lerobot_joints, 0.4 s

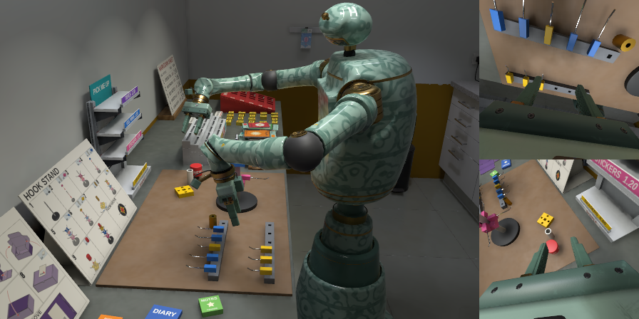R joints 76 43 -71 65 -87 74 -83, 621 -226 996, 23 67 -70, 95 -32 0, 45. L joints 84 58 -94 102 124 -107 -102, 406 317 922, -26 1 -97, 0 -100 -1, 67. Torso joints 357. Base. Camera 346 1410 1549, 4 -92 -38, -100 -5 0
{"right_j1.pos": 75.9, "right_j2.pos": 43.0, "right_j3.pos": -71.1, "right_j4.pos": 64.5, "right_j5.pos": -86.7, "right_j6.pos": 73.7, "right_j7.pos": -83.0, "right_grip.pos": 41, "left_j1.pos": 83.6, "left_j2.pos": 58.4, "left_j3.pos": -94.5, "left_j4.pos": 102.3, "left_j5.pos": 124.0, "left_j6.pos": -106.6, "left_j7.pos": -102.1, "left_grip.pos": 61, "t1.pos": 357.2, "forward.pos": 0.0, "left.pos": 0.0, "turn_left.pos": 0.0}

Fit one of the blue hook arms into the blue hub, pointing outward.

{"right_j1.pos": 75.9, "right_j2.pos": 43.0, "right_j3.pos": -71.2, "right_j4.pos": 64.5, "right_j5.pos": -86.7, "right_j6.pos": 73.8, "right_j7.pos": -83.0, "right_grip.pos": 41, "left_j1.pos": 83.6, "left_j2.pos": 58.4, "left_j3.pos": -94.4, "left_j4.pos": 102.3, "left_j5.pos": 123.9, "left_j6.pos": -106.5, "left_j7.pos": -102.1, "left_grip.pos": 61, "t1.pos": 357.2, "forward.pos": 1.6, "left.pos": 2.5, "turn_left.pos": -0.7}
